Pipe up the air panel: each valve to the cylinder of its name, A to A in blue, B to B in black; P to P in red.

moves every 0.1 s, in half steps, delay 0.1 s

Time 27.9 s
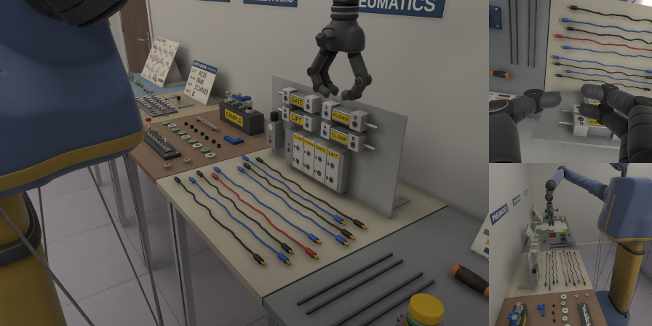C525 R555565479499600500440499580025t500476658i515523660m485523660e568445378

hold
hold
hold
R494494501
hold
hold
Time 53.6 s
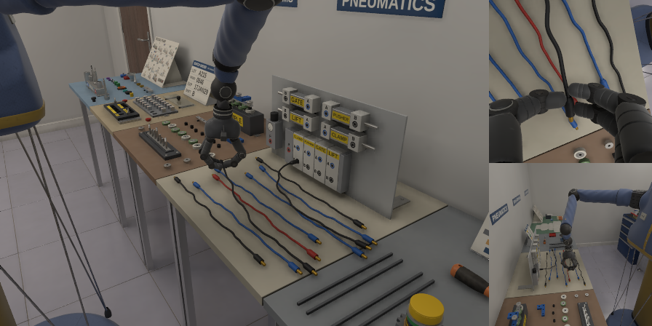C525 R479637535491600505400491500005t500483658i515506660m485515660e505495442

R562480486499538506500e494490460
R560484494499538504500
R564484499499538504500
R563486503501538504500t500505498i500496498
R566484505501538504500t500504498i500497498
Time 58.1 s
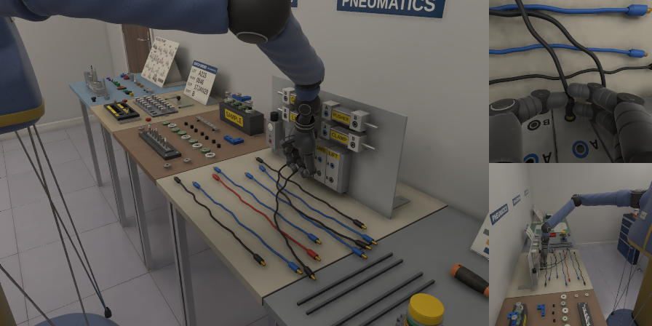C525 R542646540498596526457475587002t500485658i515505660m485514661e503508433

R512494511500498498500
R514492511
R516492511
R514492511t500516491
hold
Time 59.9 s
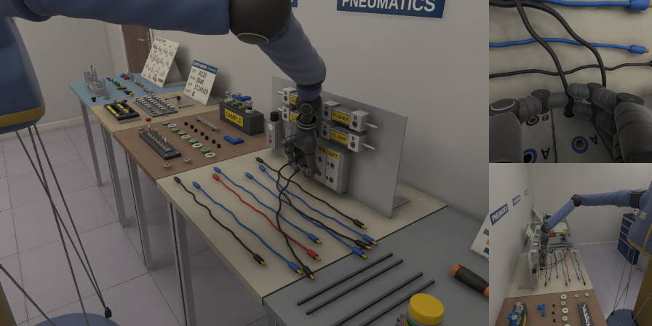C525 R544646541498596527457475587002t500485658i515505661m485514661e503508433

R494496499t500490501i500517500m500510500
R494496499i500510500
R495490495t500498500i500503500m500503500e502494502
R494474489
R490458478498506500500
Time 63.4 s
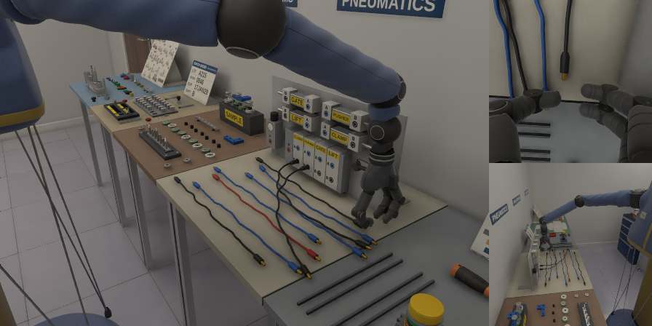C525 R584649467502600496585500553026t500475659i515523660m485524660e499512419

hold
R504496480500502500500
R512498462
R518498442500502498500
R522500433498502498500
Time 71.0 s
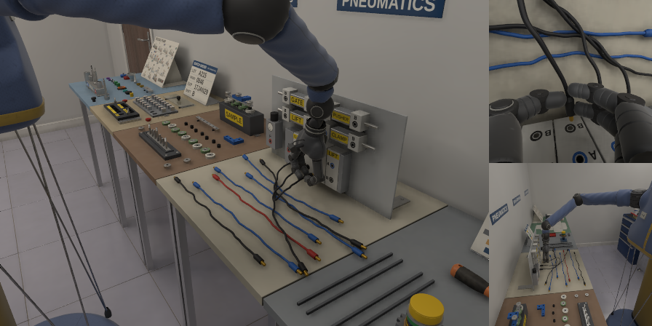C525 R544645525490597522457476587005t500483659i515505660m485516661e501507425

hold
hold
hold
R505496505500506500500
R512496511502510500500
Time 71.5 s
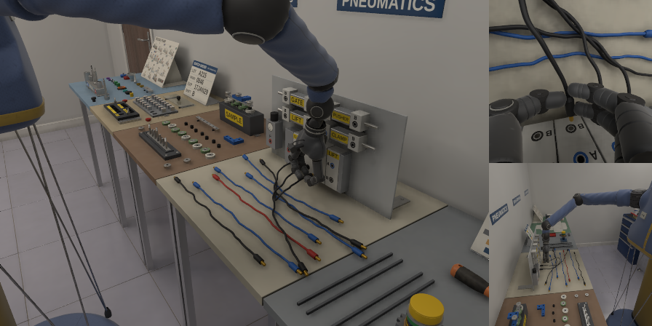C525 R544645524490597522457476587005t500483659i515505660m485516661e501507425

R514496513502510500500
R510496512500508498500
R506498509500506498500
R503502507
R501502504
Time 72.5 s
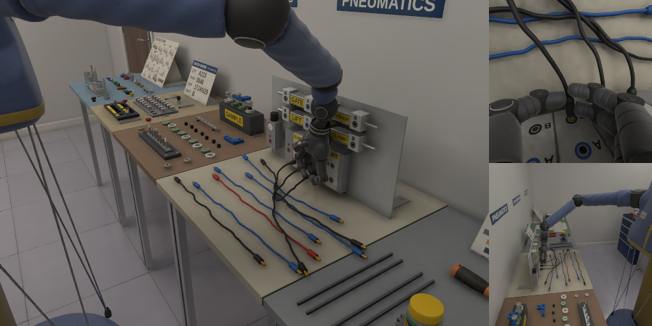C525 R549646528492597523464475590005t500483659i515505660m485516661e502509428

Rt500507497i500495497m500493497
Rm500493496
Rt500510495i500493496m500491495
R500496502501498496500t500514492i500489493m500487493
R500496500502496492500t500517490i500487492m500485492
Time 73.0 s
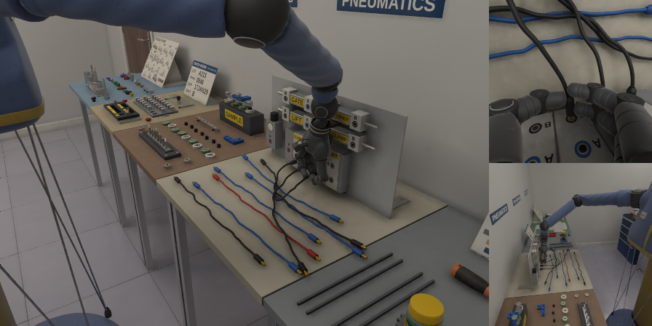C525 R549646528492597524464475590004t500483659i515505660m485515661e502509428

R502496502504496489500
R505494505505496487500m500484492
R509492508504496493500
R512492511
R514494511e504500519
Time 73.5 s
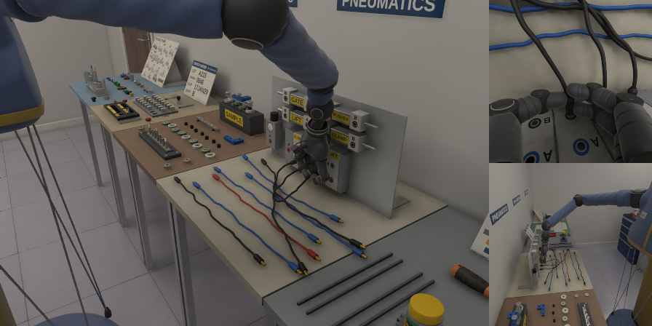C525 R550646528499597526459476588003t500484658i515504660m485514661e501509425

R516492513500500498500i500487492e504498519
R518490514e504502519
R518492514e504500521
R518492514e503502517
hold
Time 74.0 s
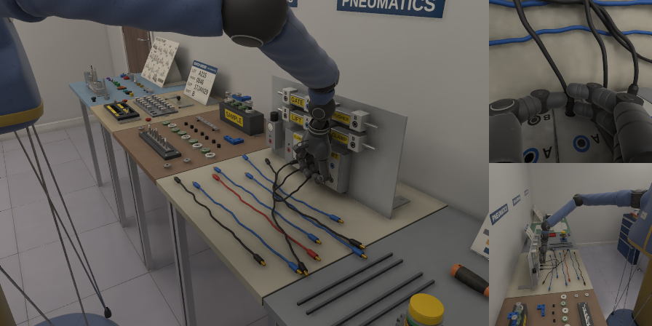C525 R552646529499597526458476588003t500484658i515504660m485515662e501509427

R507492506
R500492502
R496494501
R494494499
hold
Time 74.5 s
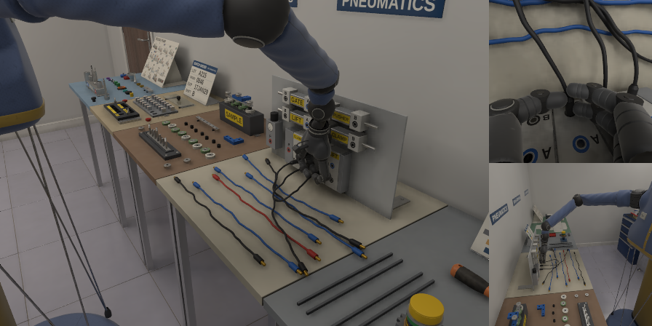C525 R551646529499597526458476588002t500484659i515504660m485514661e501509426

hold
R498496502t500517490
Rt500512493i500494495m500490493
Rt500501498i500507499m500500497
R496496499t500493500i500518500m500508499
Rt500491500i500518500m500509499
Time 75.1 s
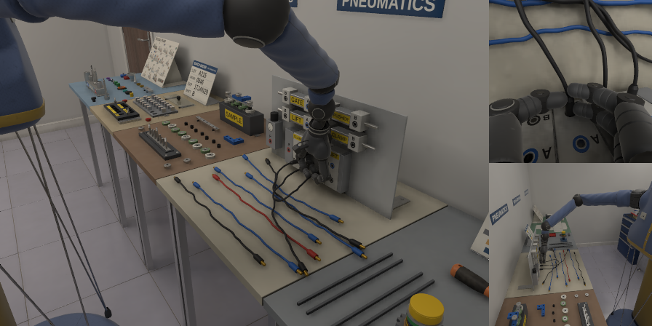C525 R551646529499597526458476588004t500484658i515506660m485515661e501509426

R495492497t500491501i500514501m500509500
R491478494t500496500i500506500m500506500
R484464489500498500500m500502500
R460460484498486500500m500499500
R436462485496472499500e496474479
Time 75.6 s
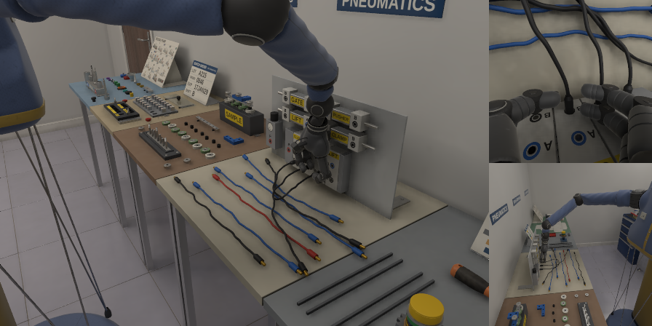C525 R550642527499597526458476587027t500475658i515524660m485525660e501507422

R418470489495466497500e500474490
R409480494494462499500e501480496
R407484507494462499500e503484507
R409482518494462499500
R414474529495462497500
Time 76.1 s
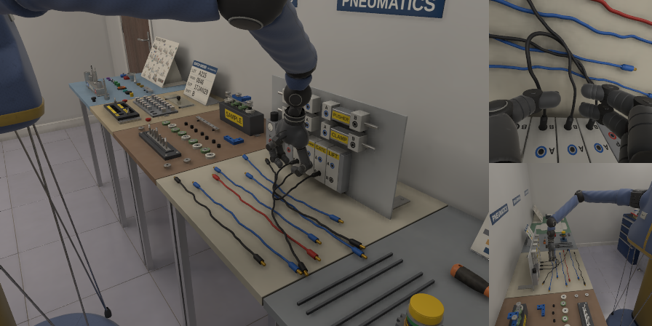C525 R529636526494598521433481571026t500475658i515524660m485524660e500500418

R419468538495462497500
R424464544494462499500
R428462551495462497500e512474560
R431460555496462497500e514472562
R431458555496462497500e511472564
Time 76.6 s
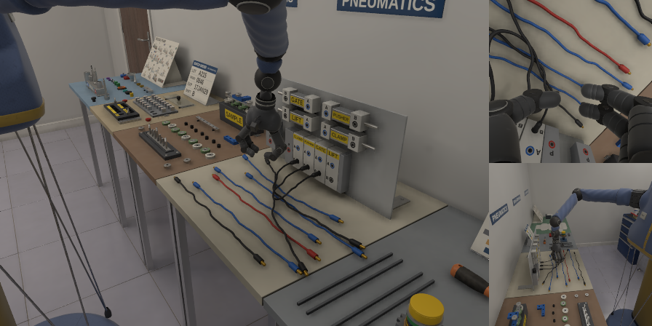C525 R508628536492599514411486544026t500475658i515524660m485524660e503494428

R431458555496462497500
R434460554497462495500
R432464553497462495500
R431468555497464495500e502478578
R429484557499462496500e499484586
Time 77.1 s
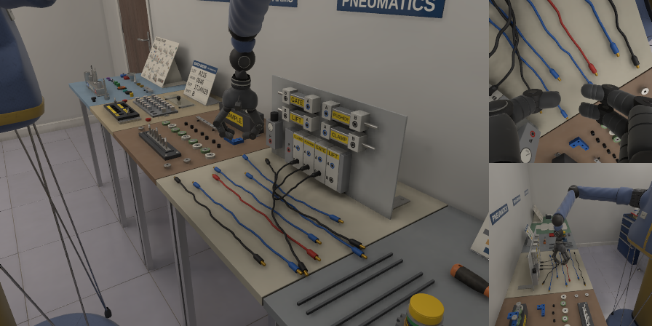C525 R490617551492599508401491510026t500475658i515524660m485524660e505487446

R431508555499462496500e500498582
R441538547499462496500
R455564538501462494500
R468584524501462494500
R481584514501464494500e497544546
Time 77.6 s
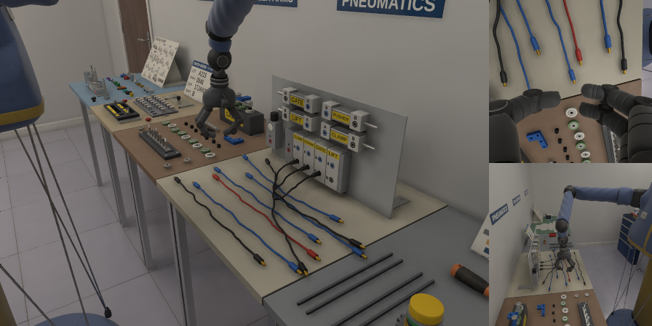C525 R474624564494600504404495474026t500475658i515524660m485524660e504488469

R482582510501466494500
R484574509503468495500
R486560509503478496500
R489548506502486498500
R493526503
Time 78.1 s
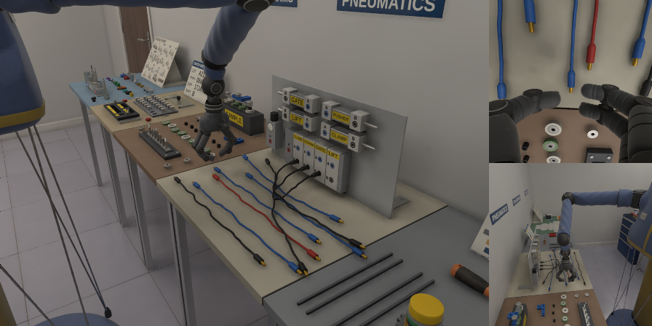C525 R471645568497600504415500447026t500475658i515524660m485524660e503500479

R498506502
hold
hold
R496514501
R496530497e496520509
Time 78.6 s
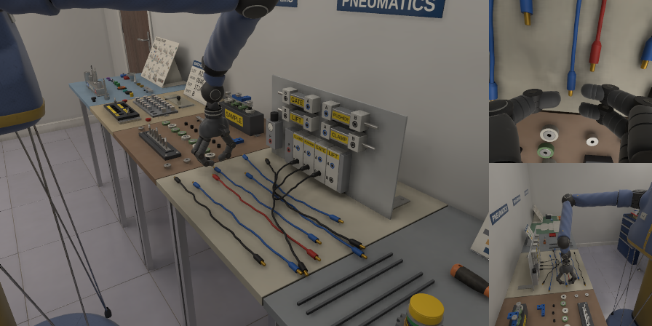C525 R470649568497600504417500445026t500475658i515524660m485524660e503502480

R505536485
R516528473
R517516465
R516502471
R507500485
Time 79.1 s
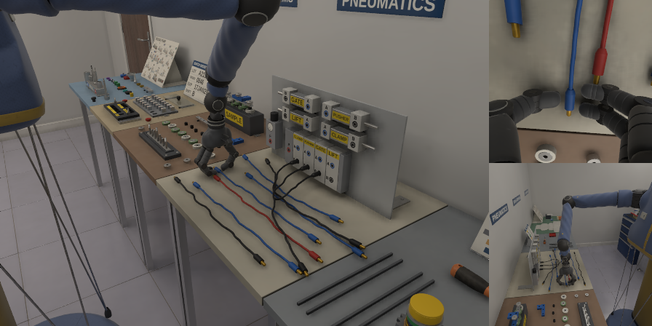C525 R473657563497600504417500445026t500475658i515524660m485524660e503506477

R498502500i500499501
R495502505
hold
Rt500501500i500501502
hold
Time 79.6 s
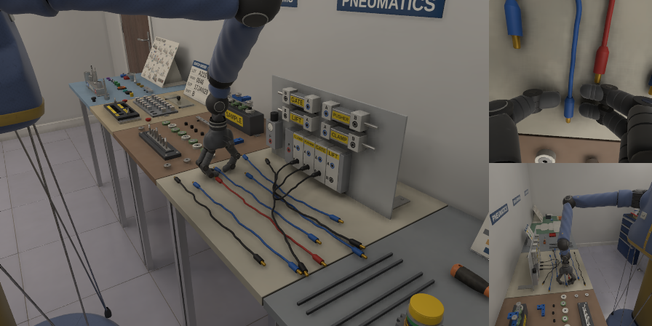C525 R474657562497600504417500445026t500475658i515522659m485524660e503506475

Rt500504500i500497501m500496500
R498502502t500505500i500496501m500495500
Rm500495500
Rt500503500i500496501m500495500
Rt500503500i500497501m500495500
Ri500497501m500495500
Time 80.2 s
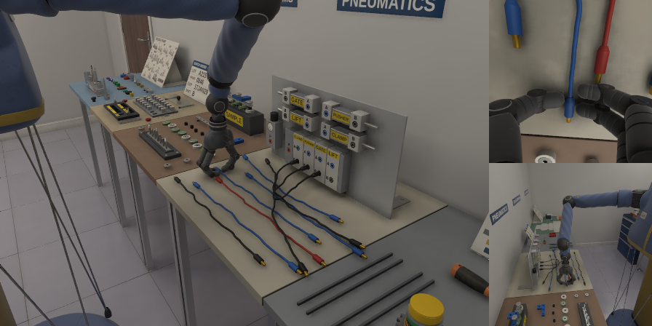C525 R474657562497600504417500445015t500480658i515518659m485518660e503506476

R498500500t500503500i500497501m500495500
Rt500498500i500497501m500501500
Ri500496501
Ri500496501
Rt500499501
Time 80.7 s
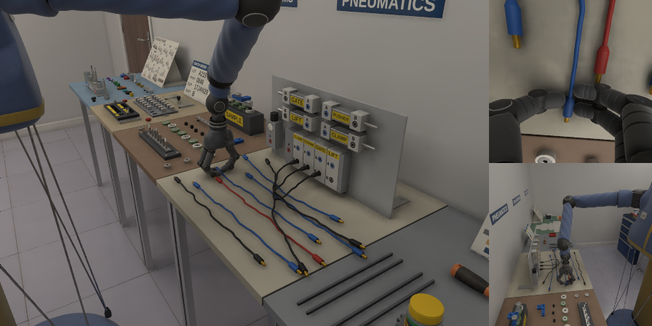C525 R474657562497600504417500445011t500481658i515513659m485515660e503506476

Ri500496501
Ri500496501
Ri500496501
Ri500496501
Ri500496501
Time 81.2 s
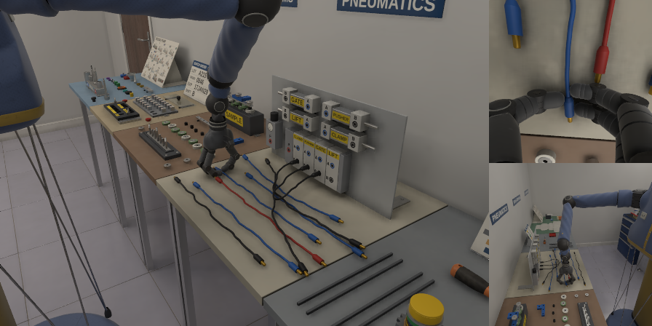C525 R474657562497600504417500445009t500480658i515508659m485516660e503506476

Ri500496501
Rt500505499i500499500m500497499
R498498502t500508497i500497498m500494498
R498486502t500511495i500495496m500492496
R498466500
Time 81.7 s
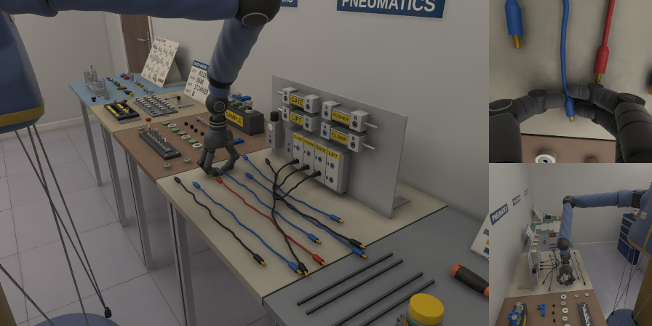C525 R474657562497600504417500445006t500482658i515505660m485516660e503506476

R505446497500504500500t500506498i500496498m500494498
R513436495500512500500t500504499i500498499m500496499e504460480
R522436492498524500500i500497499m500495498
R528442492498532500500
R533450490500536500500t500505498
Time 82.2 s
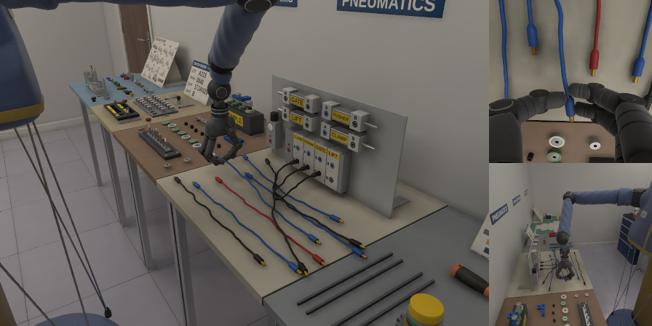C525 R477644560498600505412500453006t500483659i515506660m485516661e504497471

R537448489500538500500t500506497i500495497m500494497
R535452487498540500500t500507497m500493497
R537452487498540500500t500507496i500494496
R539454488498538500500t500508496i500493496m500492496e502478470
R541454488498538500500t500509496m500491496
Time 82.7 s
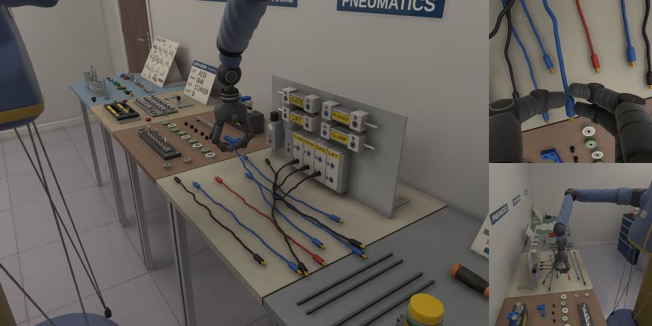C525 R487631557499600505401500487005t500483659i515506660m485516661e505492461

R542456484498538500500
R544458483500538500500i500493496
R545466479500538500500
R548470477498538500500t500506497i500494497m500493497e499486473
R548474475498538500500t500505497i500495497
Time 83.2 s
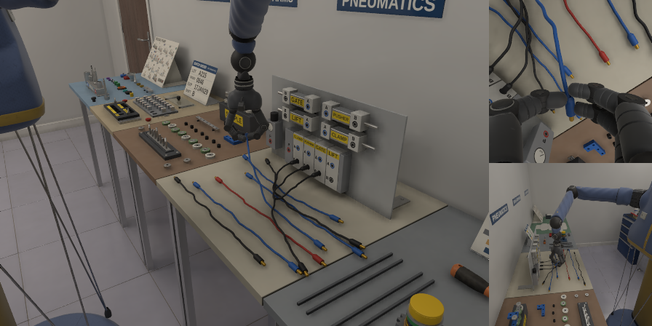C525 R500620552501600505403500523004t500484659i515506660m485516661e505488452

R548478475498538498500t500506497i500494497
R548482473500538498500i500495497
R549486471500538500500t500505498m500494498
R552492468500538500500t500506497m500493497
R551498470498538500500t500504498i500496498m500494498
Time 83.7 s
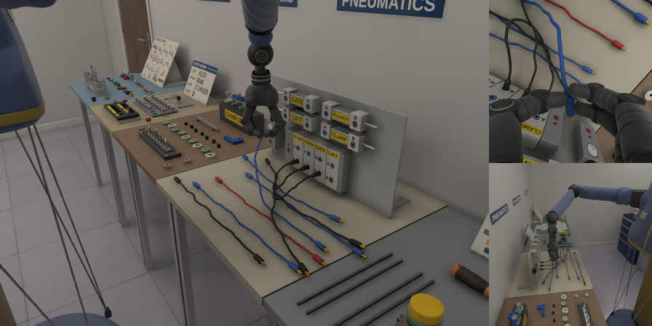C525 R514615545502600504417500556005t500483659i515506661m485516661e505486443

R551506472498538500500m500494497e499510484
R550514476500538500500t500505497i500495497e500514490
R547522479500540498500t500506497
R542532484500536498500t500507496i500494496m500493496
R537548491498526500500t500508496i500493496m500492496
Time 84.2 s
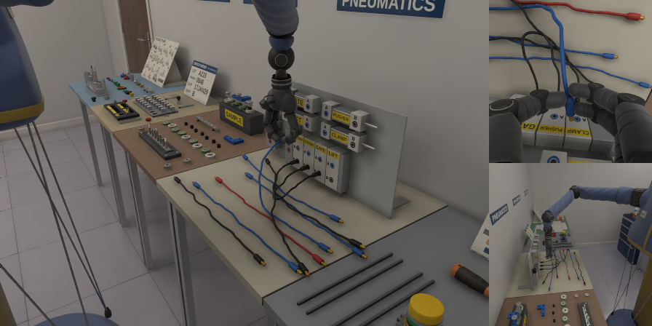C525 R528618537503600502443500582005t500483659i515506661m485516661e504489439

R533550499500516498500t500507497i500494497
R522546502500506498500t500506497i500495497m500494497
R514534501t500507497i500494497m500493497
R506516501t500506497i500495497m500494497
Rt500505498
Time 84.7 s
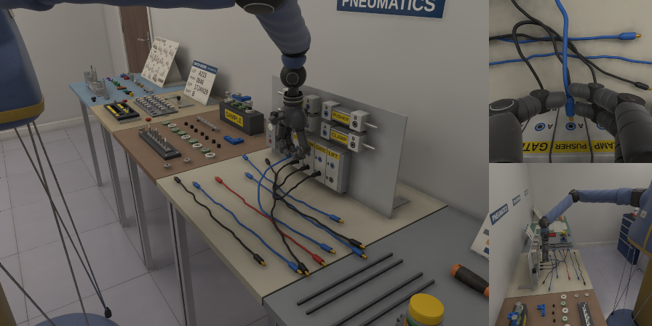C525 R537631536503600501455500589005t500483659i515506661m485515661e504497443

Rm500495497
hold
R498496502
R503496507502504498500
R510498512503510496500
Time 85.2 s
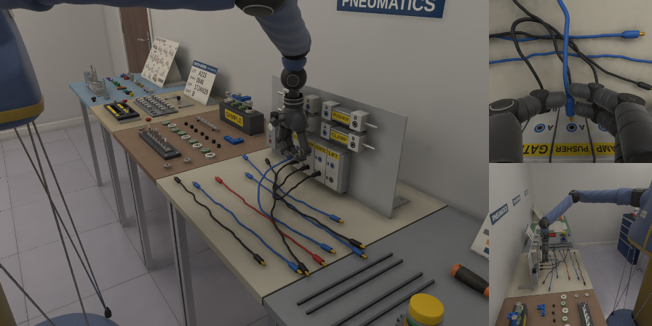C525 R537632536503600502455500589005t500483659i515506661m485515661e504498443

R510498512503510496500
R508498512503508496500
R506498509
R505502507
R503502505
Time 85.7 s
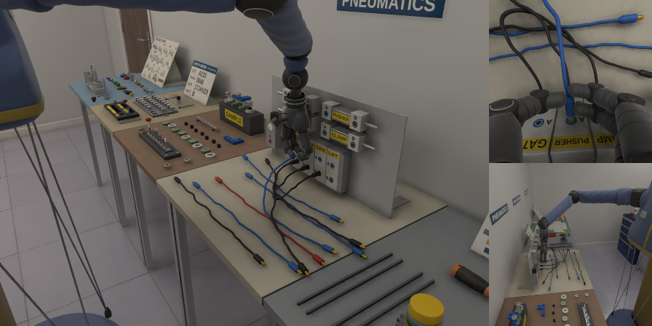C525 R540632539506600504461499592005t500483659i515506661m485516661e504499444

R502502502
R503498505
R505496505
hold
Rt500506497m500494497
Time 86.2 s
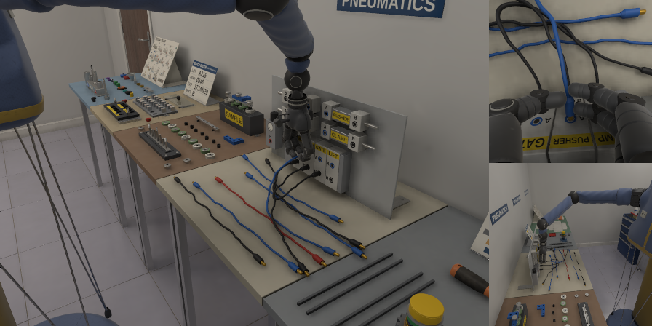C525 R542633540506600504461499592005t500483659i515506661m485515661e505500445

Rt500507497i500494497
Rt500507496i500494496m500493497
Rt500510495i500492495m500491496
R500496502500498498500t500514491i500488492m500487493
R500496502501496496500t500516490i500486491m500485492
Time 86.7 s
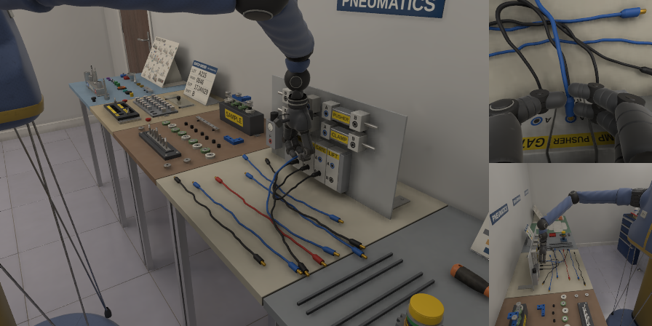C525 R542633540506600504461499592005t500483659i515506661m485515661e505500445

R502496502501492494500
R505494505501492494500t500516491
R509494508
R512494511
R512494513
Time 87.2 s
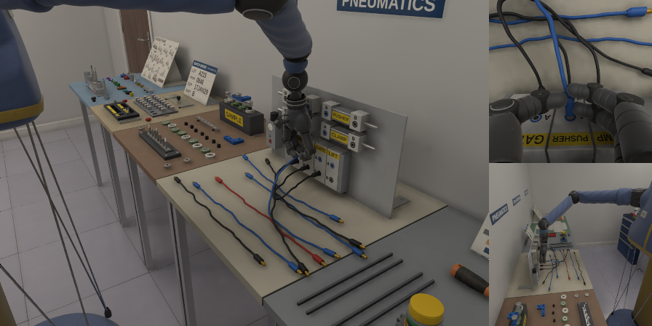C525 R543633540510599505457500590003t500484658i515505660m485514660e505500444

R516492513
R516494513
R517494516
hold
R510492510
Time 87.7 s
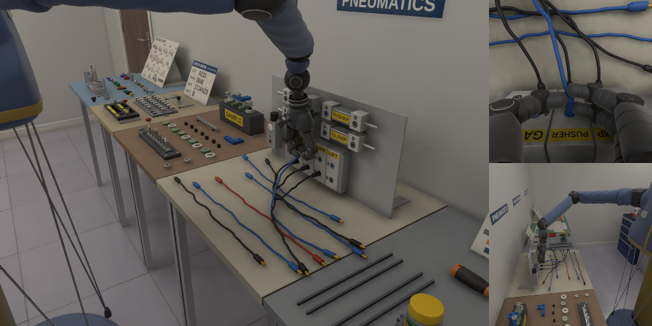C525 R544634541509599505457500590003t500484658i515505660m485514660e505500446

R505492507
R500494502
R496494501
R494494501
R494494501
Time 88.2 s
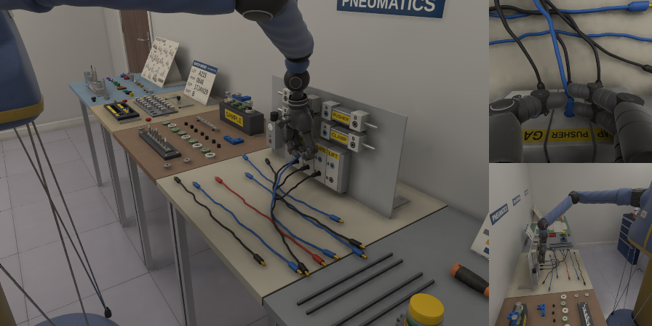C525 R544634541510599505456500590003t500484658i515505660m485514660e505500445

hold
hold
R496496501t500514492i500490493m500488493
R498496502t500505496i500501497m500496496
R496496501t500495500i500514500m500506499e501498513
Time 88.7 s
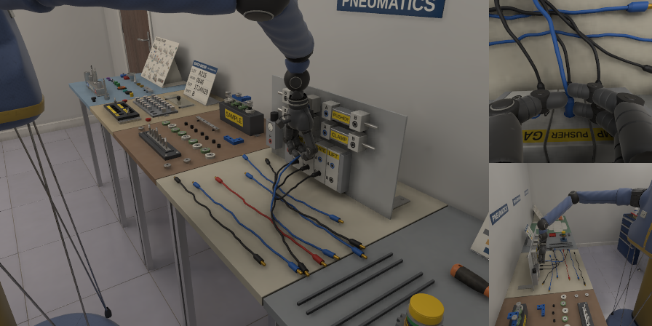C525 R544634541510599505457500590003t500484658i515505660m485514660e505500445

Rt500491501i500518500m500509500
R494494501t500491501i500517500m500510500
R494492499i500509501
R491478496498496500500t500498500i500502500m500503500
R483464492498490500500m500500501
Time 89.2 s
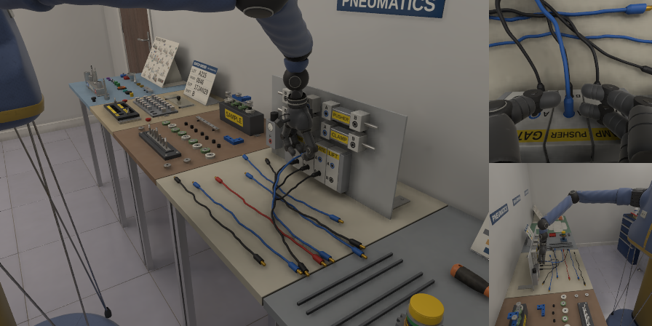C525 R543633541510599505456500590027t500475659i515524660m485524660e505499445

R468460487500478500500m500499500
R453464482500466502500
R444472476500462502500m500499500
R439484479498462502500
R439492481498462502500e497486477
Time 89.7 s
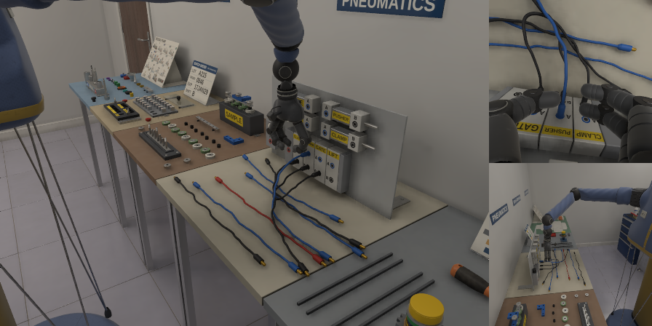C525 R532624536508599506434500576026t500475659i515523660m485524660e504493437

R438494485500462502500
R435496489500462502500
R434498493498462502500
R433500498498462502500
R434500503498462502500
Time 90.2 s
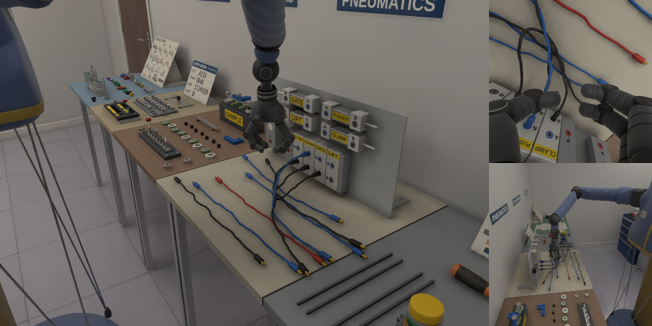C525 R516624534505600507412501547026t500475659i515523660m485523660e503490431

R435500507498462502500e502498511
R434500511498462502500e503494515
R434500513500462502500e502500519
R436504515500462500500e503504523
R438510516498462500500e504506529
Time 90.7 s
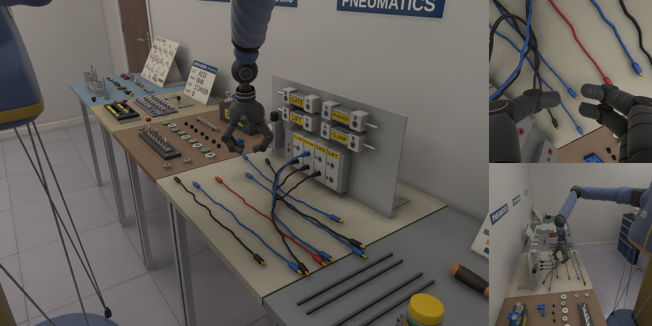C525 R498625536501600507401500513026t500475659i515523660m485523660e504489434

R438516516498462502500e506510532
R442524515500462502500e504514529
R446530515500462500500
R451540510498462500500
R459546512498462500500
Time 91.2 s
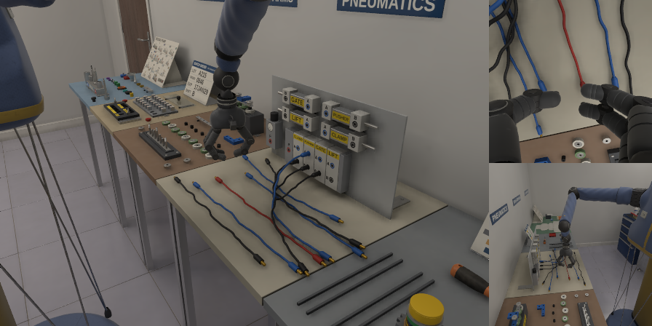C525 R483632540499600506403500477026t500475659i515523660m485523660e505491443

R467552510500462500500
R476554505500462500500
R479552502500470500500e499528526
R485544503500478500500
R491524502
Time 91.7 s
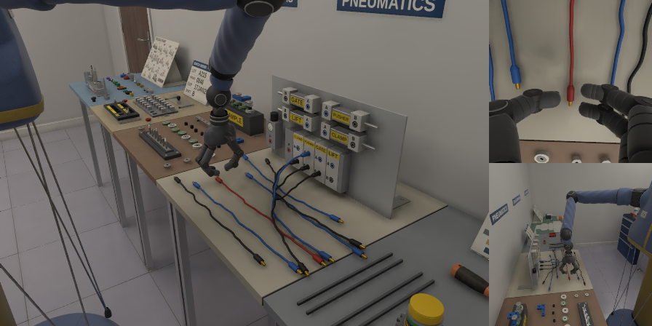C525 R476646542497600504415500447026t500475659i515523660m485523660e505499453

hold
R498496500500500498500
hold
hold
R498518502500502500500t500504500i500496500m500496500
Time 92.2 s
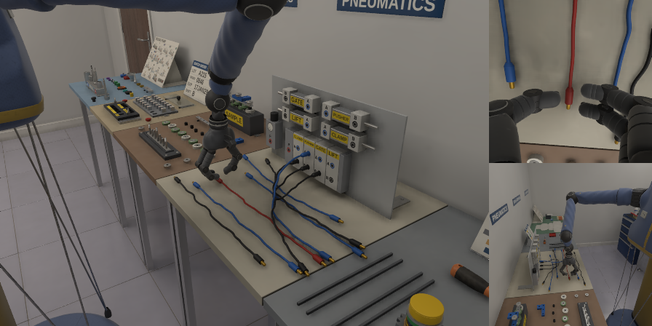C525 R476649542498600504417500444026t500475659i515523660m485523660e505501454

R498538502t500505500i500495500m500495500
R498540502502502500500i500495500m500495500
R498530502t500503500i500495500m500495500
R496514499t500503500i500495500m500495500
R496502499500500500500t500503500i500495500m500495500
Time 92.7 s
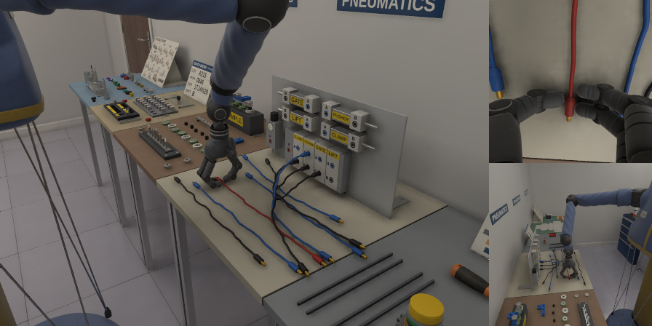C525 R476657542497600505416500445014t500480658i515517659m485517660e504506455

Rt500503500i500496501m500495500
Rt500498500i500496501m500500499
Rt500498500i500496501
Ri500496501
Ri500496501
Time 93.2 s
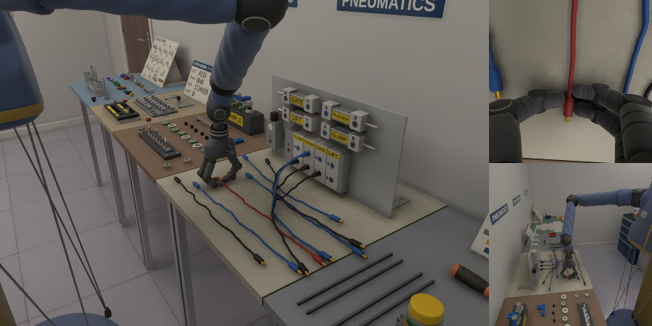C525 R476657542497600505416500445010t500480658i515511659m485515660e504507455

Ri500496500
Ri500496500
Ri500496500
Ri500496501m500500501
Ri500496501
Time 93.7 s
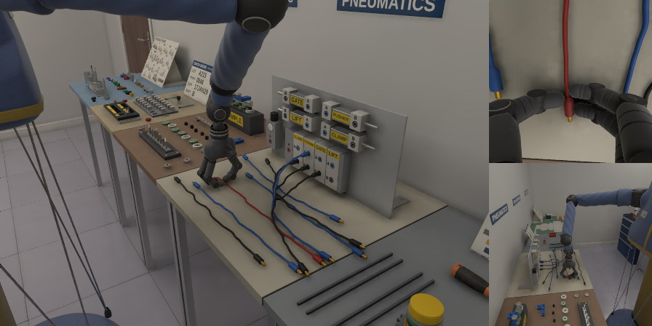C525 R476657542497600505416500445009t500480658i515506659m485515660e504507455

Rt500505498i500499499m500498499
R498498502t500509497i500497498m500495498
R498486502500502500500t500511495i500495496m500492496
R498470500500506500500t500508497i500495498m500494497e502482492
R498458500500518500500t500505498i500497498m500495498e502476488
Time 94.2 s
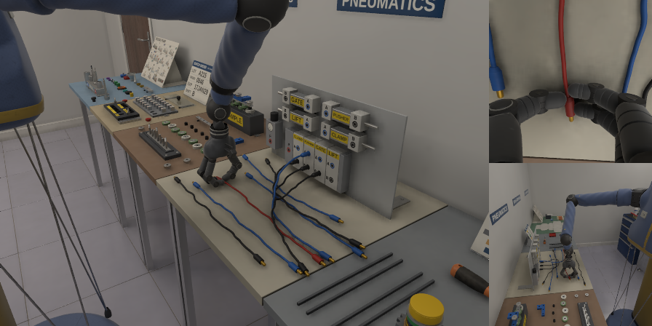C525 R476655542497600505416500447005t500483658i515506659m485515660e504506455

R498456500500530500500t500504499i500497499m500496499
R498458500498538500500m500495498
R500460500498538500500t500506498i500496498
R500460502500538500500t500507497i500494497m500493497
R500460500500538500500
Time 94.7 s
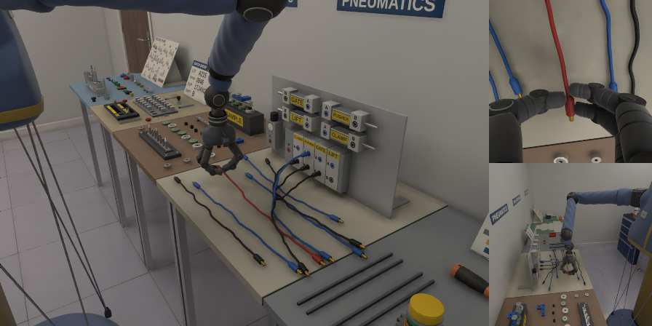C525 R476645542499600505404500474006t500483658i515506660m485516661e505501451

R500460500498538500500t500508496i500493496m500492496
R500460502498538500500t500509496i500492496m500491496e501482494
R500460502498538502500
R500460500498538502500
R502460500500538500500
